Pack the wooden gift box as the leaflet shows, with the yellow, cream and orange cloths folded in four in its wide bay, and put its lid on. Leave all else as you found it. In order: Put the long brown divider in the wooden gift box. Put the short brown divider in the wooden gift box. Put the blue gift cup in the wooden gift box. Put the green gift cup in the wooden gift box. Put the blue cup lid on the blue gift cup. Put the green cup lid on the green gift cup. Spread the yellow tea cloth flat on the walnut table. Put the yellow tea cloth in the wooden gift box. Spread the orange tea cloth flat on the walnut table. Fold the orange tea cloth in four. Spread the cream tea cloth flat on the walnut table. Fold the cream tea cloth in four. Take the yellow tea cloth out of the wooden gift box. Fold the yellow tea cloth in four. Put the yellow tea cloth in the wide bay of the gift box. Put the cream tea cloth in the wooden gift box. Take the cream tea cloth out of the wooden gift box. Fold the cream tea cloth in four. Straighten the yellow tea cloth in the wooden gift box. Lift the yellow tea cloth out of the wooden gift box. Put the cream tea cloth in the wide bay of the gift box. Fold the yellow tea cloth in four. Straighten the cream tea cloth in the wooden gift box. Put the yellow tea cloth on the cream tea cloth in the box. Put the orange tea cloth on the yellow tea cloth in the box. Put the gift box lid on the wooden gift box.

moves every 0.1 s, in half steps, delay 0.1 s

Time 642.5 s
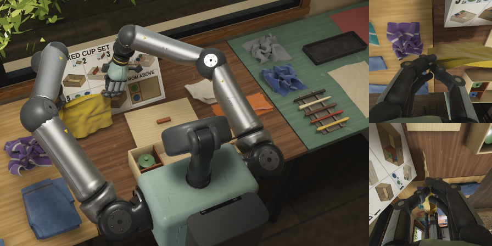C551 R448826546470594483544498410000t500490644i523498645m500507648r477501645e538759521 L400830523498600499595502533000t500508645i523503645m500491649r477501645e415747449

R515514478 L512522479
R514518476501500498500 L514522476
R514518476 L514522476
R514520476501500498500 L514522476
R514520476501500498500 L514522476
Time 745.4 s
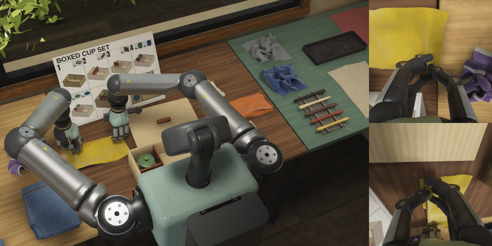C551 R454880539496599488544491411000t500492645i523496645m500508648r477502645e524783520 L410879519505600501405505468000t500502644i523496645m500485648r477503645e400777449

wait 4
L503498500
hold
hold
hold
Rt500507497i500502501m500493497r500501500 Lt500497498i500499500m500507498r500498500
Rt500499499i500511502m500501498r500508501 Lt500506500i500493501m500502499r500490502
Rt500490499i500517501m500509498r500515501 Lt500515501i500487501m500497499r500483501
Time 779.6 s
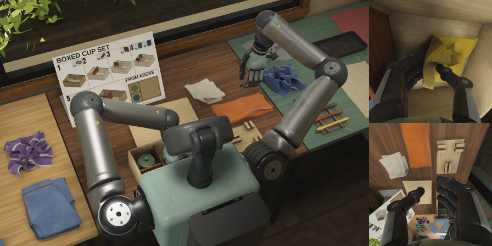C551 R576823566480597491543501410024t500478645i523520646m500520646r477520647e628753509 L515878503514599507589484543021t500520645i523481647m500481647r477481647e443770480

L495498496497500508500
L495498496497500508500
L495498496497500508500
L495498496497500508500
L497498495497500508500
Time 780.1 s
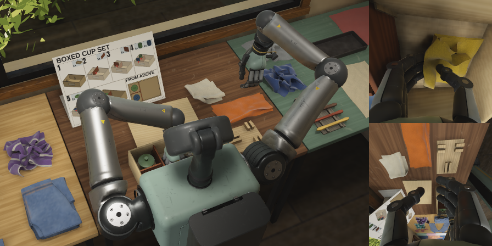C551 R576823566480597491543501410024t500478645i523520646m500520646r477520647e628753509 L514878502507600504590492544021t500520645i523481647m500481647r477481647e447768481

L498498496497500508500
L497498498498500506500
L495500496496500505500
L497500498498500503500
hold
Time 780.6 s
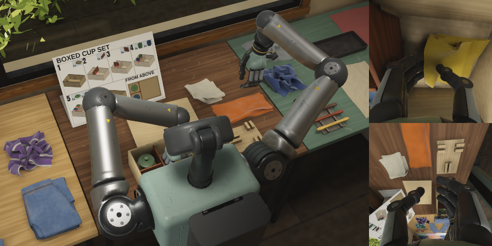C551 R576823566480597491543501410024t500478645i523520646m500520646r477520647e628753509 L513878502501600500590499544021t500520645i523481647m500481647r477481647e451768482

L498498496500500503500
hold
hold
hold
L500498497499500502500
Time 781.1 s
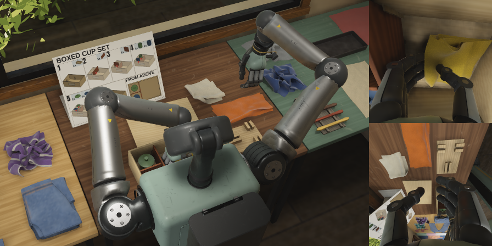C551 R576823566480597491543501410024t500478645i523520646m500520646r477520647e628753509 L513878502500600500590500544021t500520645i523481647m500481647r477481647e452768482

L498496496498500503500
L497494498498500506500
L495492496497500508500
L495490496495500509500
L495488496495500509500
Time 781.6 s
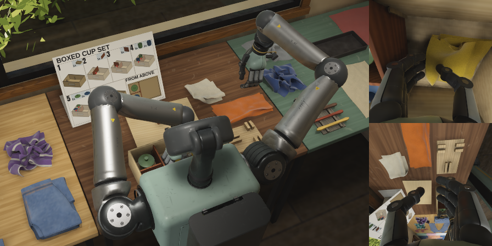C551 R576823566480597491543501410024t500478645i523520646m500520646r477520647e628753509 L512876501494600497590507544021t500520645i523481647m500481647r477481647e456766482

L497480495
L498472496499500504500
L497466498
L500462497500500500500
L500460497500500497500
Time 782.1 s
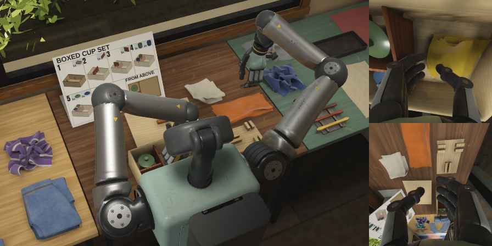C551 R576823566480597491543501410024t500478645i523520646m500520646r477520647e628753509 L512870501491599496589510544021t500520645i523481647m500481647r477481647e458762481

L501460498501500496500
L503462500502500494500
L503462500504500495500
L501462498504500495500
L504462498502502494500
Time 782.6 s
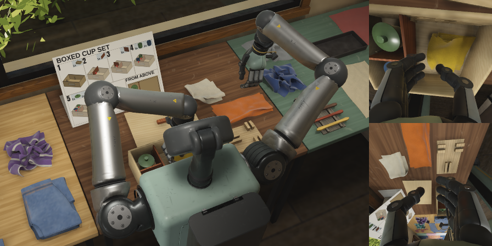C551 R576823566480597491543501410024t500478645i523520646m500520646r477520647e628753509 L513859501495600498590505544021t500520645i523481647m500481647r477481647e453756477

L503462500502500494500e487478484
L500462500502500494500
L498462499502500494500
L496462499504500495500
L492462501502500497500
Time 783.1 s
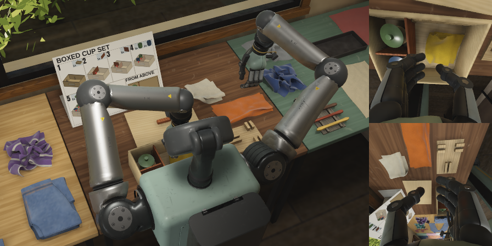C551 R576823566480597491543501410024t500478645i523520646m500520646r477520647e628753509 L513848502501600500590499544021t500520645i523481647m500481647r477481647e448750473

L489464501
L490468500500500497500
L493470499
L493474499501500498500
L493480499
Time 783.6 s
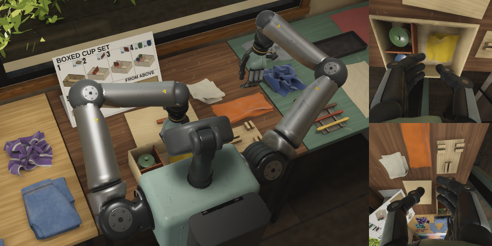C551 R576823566480597491543501410024t500478645i523520646m500520646r477520647e628753509 L511841503502600501590497544021t500520645i523481647m500481647r477481647e445747469

L494486498501500498500
L497490498
L498494499
hold
L500498497
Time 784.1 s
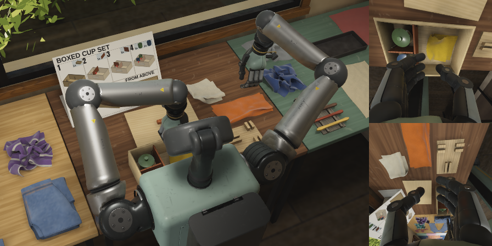C551 R576823566480597491543501410024t500478645i523520646m500520646r477520647e628753509 L510838503503600501590496544021t500520645i523481647m500481647r477481647e443745468

hold
R498498496
R489498494
R479498488e490490503
R467500484501500498500
R455502480
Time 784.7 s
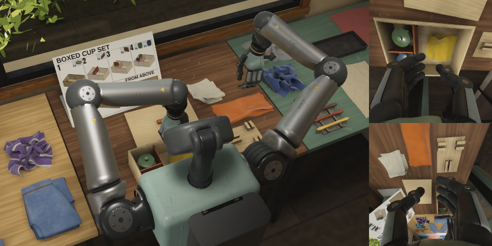C551 R572823565480598491543500410024t500478645i523520646m500520646r477520647e627751509 L510838503503600501590497544021t500520645i523481647m500481647r477481647e443745468

R443502475502500497500
R437502473501500496500
R431502471501500496500
R431504471
R431504471501500498500
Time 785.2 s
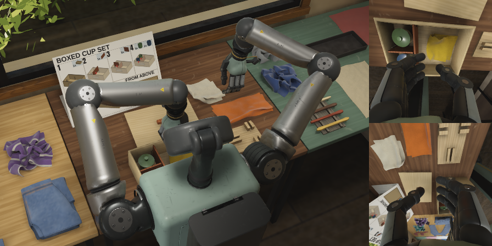C551 R555824558484598492543500410024t500478645i523520646m500520646r477520647e620749512 L510838503503600501590497544021t500520645i523481647m500481647r477481647e443745468

R433504472502500497500e462484513
R439502475
R447500476501500498500
R456502481501500498500
R464502484
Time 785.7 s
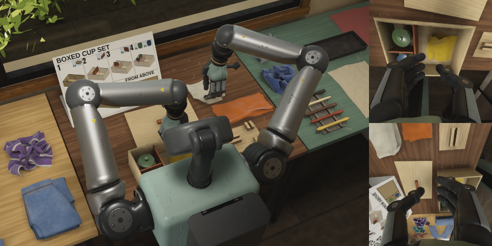C551 R539825553487599494543500410024t500478645i523520646m500520646r477520647e611746516 L510838503503600501590497544021t500520645i523481647m500481647r477481647e444745468

R474500487500500500500
R482500491
R489498494
hold
hold
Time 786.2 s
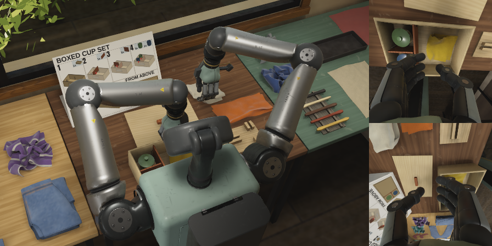C551 R535826551487599493543500410024t500478645i523520646m500520646r477520647e608746517 L510838503503600501590497544021t500520645i523481647m500481647r477481647e444745468

hold
R500498497501500498500 B500495500
B500487500
B500478500
B500470500
B500461500
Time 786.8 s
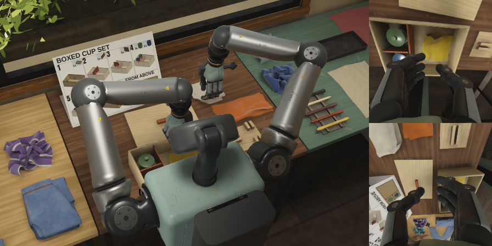C551 R542826555488599494543500410024t500478645i523520646m500520646r477520647e616745520 L517838506504600502590496544021t500520645i523481647m500481647r477481647e452745472

B500455500
B500449500
R500498497 B500444500
B500440500
B500438500
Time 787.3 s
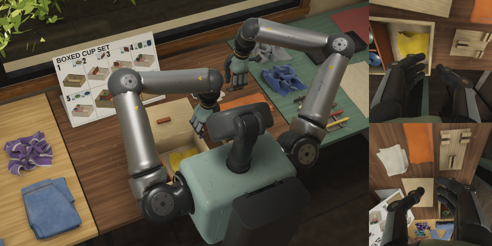C551 R566826566487599494543500410024t500478645i523520646m500520646r477520647e636745530 L541838517503600501590496544021t500520645i523481647m500481647r477481647e472745481

B500434500
B500436500
B500437499
B500439500
B500443500
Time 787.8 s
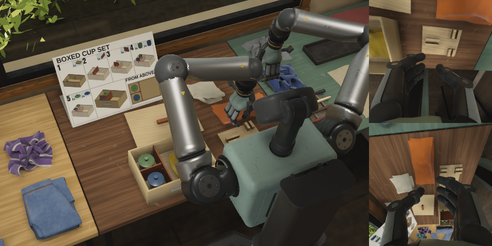C551 R601826583487599494543500410024t500478645i523520646m500520646r477520647e674745548 L576838534503600501590497544021t500520645i523481647m500481647r477481647e509745499

B500450500
B500455500
B500463500
B500470500
B500478500
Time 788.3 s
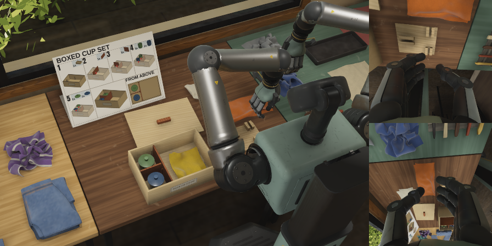C551 R620826592487599494543500410024t500478645i523520646m500520646r477520647e691745557 L596838544503600501590497544021t500520645i523481647m500481647r477481647e527745508

B500487500
hold
hold
L488500503 B500500500
L480502512t500504500i500497500m500496500r500496500
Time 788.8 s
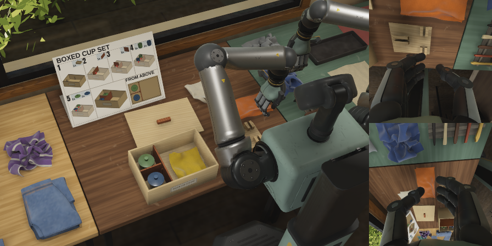C551 R624826593488599494543500410024t500478645i523520646m500520646r477520647e697745559 L598838546503600502590496544021t500520645i523481647m500481647r477481647e533745510

L473502522t500507500i500493500m500493500r500493500
L461504527t500510500i500491500m500490500r500490500
L447504532
L435506538
L434506542502498501500
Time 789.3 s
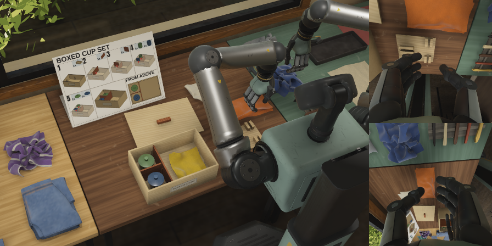C551 R625826594487599494543500410024t500478645i523520646m500520646r477520647e698745559 L587839555503600501590496544040t500530645i523472647m500471647r477472647e527747509

L435506543
L435506543
L434506542
L434506542
L435506540
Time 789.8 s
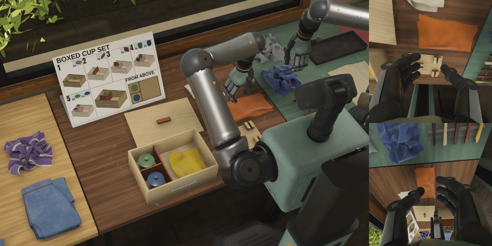C551 R625826594487599494543500410024t500478645i523520646m500520646r477520647e698745559 L571841566503600501590497544042t500531645i523472647m500471647r477471647e523749508

L438510540501498498500
L439514541
L439522541502500501500
L445530541
L448538540
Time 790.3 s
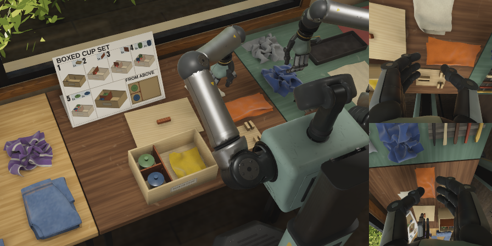C551 R625826594487599494543500410024t500478645i523520646m500520646r477520647e698745559 L552847580504600501589496545042t500531645i523471647m500471647r477471647e521755511

L449538542
L448540540
L451540540
L456536537
L461530530
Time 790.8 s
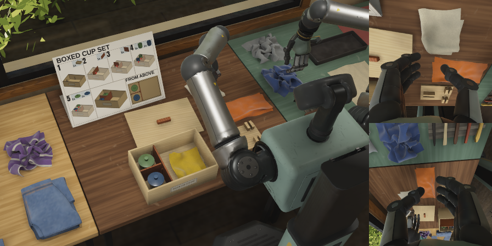C551 R625826594487599494543500410024t500478645i523520646m500520646r477520647e698745559 L540857590504600501589496545042t500531645i523471647m500471647r477471647e524762516

L466526524
L471520521
L479514514
L485510509e510526513
hold
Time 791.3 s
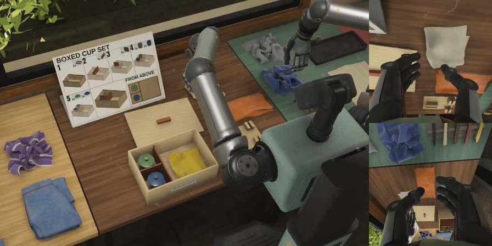C551 R625826594487599494543500410024t500478645i523520646m500520646r477520647e698745559 L532864597504600501589496545042t500531645i523471647m500471647r477471647e528771521

hold
L500498497
hold
hold
L500504497
L500510500500500503500
